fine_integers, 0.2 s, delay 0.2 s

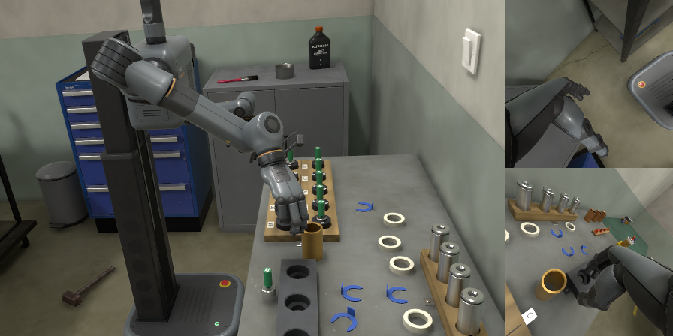R 465 -559 970, 1 -1 -100, 40 -92 1, 39, tips 17 19 123, 26 74 124, 6 75 125, -13 40 66. L 239 316 776, -62 9 -78, -78 -5 62, 96, tips 17 13 122, 29 -106 123, 6 -107 125, -18 -107 121. Base. Camera 492 -1485 1543, -10 90 -42, 99 8 -8
46523,-55901,96979,30647,6398,76,3893,1700,1895,12321,2602,7419,12446,560,7457,12461,-1307,3983,6633,23854,31648,77566,18844,-18440,-7503,9600,1694,1268,12195,2906,-10599,12348,560,-10691,12459,-1799,-10702,12099,0,0,0

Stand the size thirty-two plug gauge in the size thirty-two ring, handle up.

43096,-63669,96013,31283,1898,-28,3896,1712,1905,12323,2577,7396,12443,560,7474,12465,-1331,4019,6582,23817,31606,77586,18850,-18443,-7506,9600,1694,1268,12195,2906,-10599,12348,560,-10691,12459,-1799,-10702,12099,-3,0,1
